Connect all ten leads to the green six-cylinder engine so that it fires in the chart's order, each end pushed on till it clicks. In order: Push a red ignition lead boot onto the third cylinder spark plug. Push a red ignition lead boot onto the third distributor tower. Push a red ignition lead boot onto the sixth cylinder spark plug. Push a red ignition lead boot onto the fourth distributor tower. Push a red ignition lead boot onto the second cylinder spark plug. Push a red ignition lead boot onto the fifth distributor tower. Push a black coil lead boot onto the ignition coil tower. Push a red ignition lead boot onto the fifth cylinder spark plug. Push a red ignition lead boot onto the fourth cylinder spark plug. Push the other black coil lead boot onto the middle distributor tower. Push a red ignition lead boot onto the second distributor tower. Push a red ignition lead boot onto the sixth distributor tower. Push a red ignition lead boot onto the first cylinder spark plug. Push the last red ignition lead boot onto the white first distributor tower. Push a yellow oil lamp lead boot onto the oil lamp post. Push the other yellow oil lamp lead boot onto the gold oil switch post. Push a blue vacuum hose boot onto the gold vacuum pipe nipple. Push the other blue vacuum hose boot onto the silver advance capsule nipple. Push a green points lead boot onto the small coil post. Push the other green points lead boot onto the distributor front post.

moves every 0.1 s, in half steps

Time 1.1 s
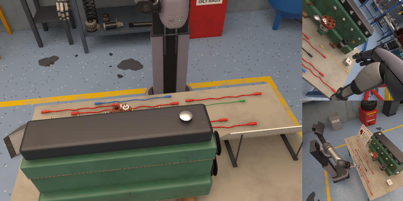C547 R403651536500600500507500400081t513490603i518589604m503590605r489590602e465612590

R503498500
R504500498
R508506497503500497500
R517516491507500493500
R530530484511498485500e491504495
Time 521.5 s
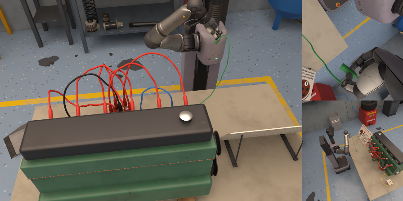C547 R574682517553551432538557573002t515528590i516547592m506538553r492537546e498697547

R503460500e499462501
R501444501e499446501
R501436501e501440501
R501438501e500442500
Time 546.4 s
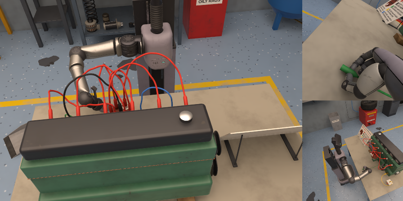C547 R441775495509593536597500476003t515527590i515547592m505537556r492536549e395720551

Rr500499501
hold
hold
hold
R503478500499504501500t501505498i501495497
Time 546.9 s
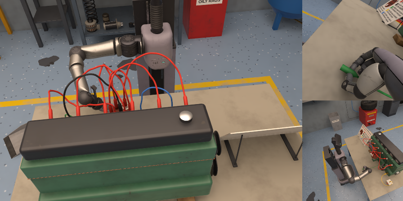C547 R441774495509593536597500476003t515527590i515547592m505537557r492534550e395720552

R503460497497508503500t501507498i502493497m500500498r500501499
R505450494496516507500r500501498
R508454491493526510500i501493497m500500498
R511464488492536515500i500493496m500500498r500501498
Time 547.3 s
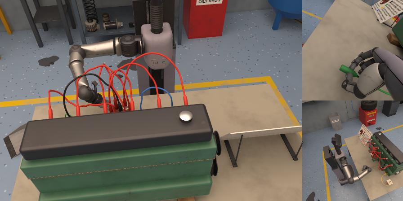C547 R442767494508594533594503467002t515528590i516547592m505537555r492535549e395719554

R512470484489542517500t501507497
R513474482488546519500m500501498
R513476482488548519500
R513476482487550518500
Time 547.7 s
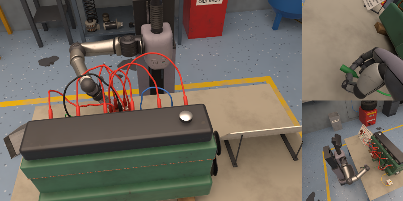C547 R444763491506597525583509445002t515528590i515547592m505538553r492536548e394719559

R513478482487550518500
R515476481485550516500
R515478481485550516500
R515478484485550513500e498494511
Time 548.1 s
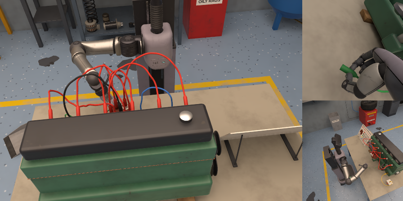C547 R445760488503599517564511424002t515528590i515547592m505538552r492536548e394719562

R515478484484550512500e500492508
R515478484485550511500
R513478482483550509500
R515478481483550509500
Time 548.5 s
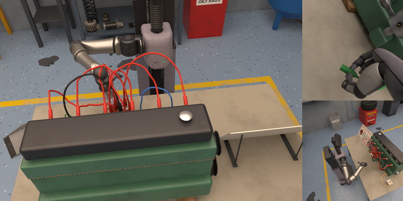C547 R447757485500600508541508409002t515528590i515547592m505538552r492536548e394718563

R515478481483552509500
R515478481483552506500
R513478482483552506500
R513478482482552505500t501508497r500500499
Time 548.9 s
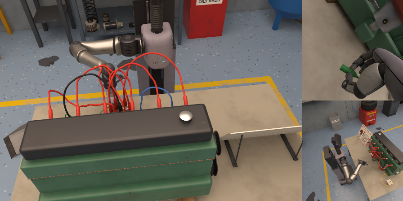C547 R449754481497600500515501401002t515528590i515547592m505538552r492536548e394717559

R513478482482550505500t501507497
R515478481480550504500
R515478481482550502500
R515478481480552501500
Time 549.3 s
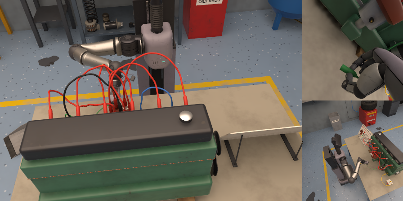C547 R450751478494599491488491401002t515528590i515547592m505538552r492536547e395717552

R513478482482552499500e517500431
R513478482480550498500e521504430
R513478482480550498500
R513478482479550497500
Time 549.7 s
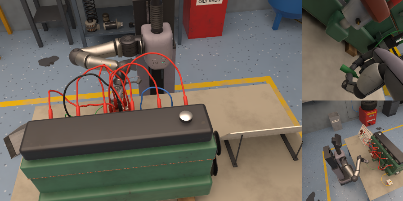C547 R452747475491598483462481410002t515528590i515547592m505538552r492536547e398717542

R515478481479550497500
R516478482479550497500
R515480481478550494500
R515480484478550494500e541486434
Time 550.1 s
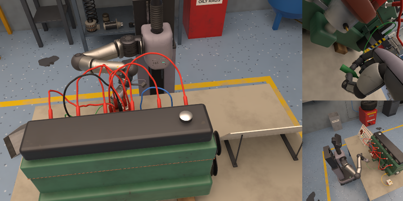C547 R454744472489596475439473426002t515528590i515547592m505538552r492536547e403716531

R515480484478548491500e540460444
R515480484478548491500e540428453
R513478482478548491500e548404460
R511478483477548490500e551400468
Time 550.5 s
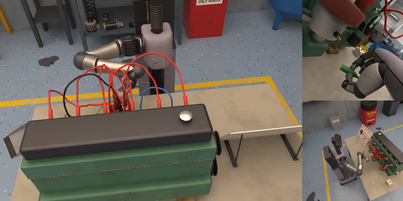C547 R456741469486593467421470447002t515528590i515547592m505538552r492536547e409708522

R508476483477548490500e551408474
R509476484475548488500e554420476
R511476483475548486500e553430478
R513476482475548486500e554440479
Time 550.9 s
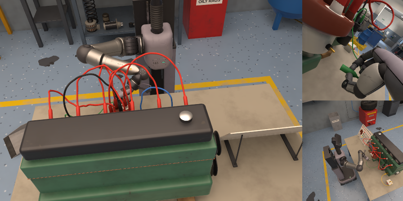C547 R457738466483590459409470473002t515528590i515547592m505538552r492536547e417695518

R513478482475544486500e550450481
R511484488483532489500e536466487
hold
hold
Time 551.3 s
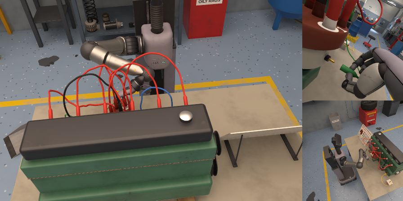C547 R459736464481587454404474491002t515528590i515547592m505538552r492536547e424689516

hold
hold
hold
R504498493510510501500e520488493
R505498486518518501500e536480487
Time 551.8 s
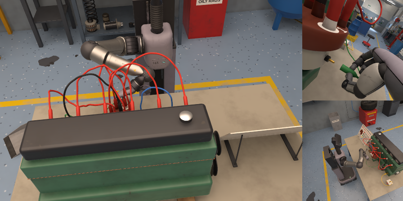C547 R459736463480588456404474493002t515528590i515547592m505538552r492536547e424688515

R506496481518520501500e540476485
R505496483e532478491
R502498486e521482498
R502498486e516482501
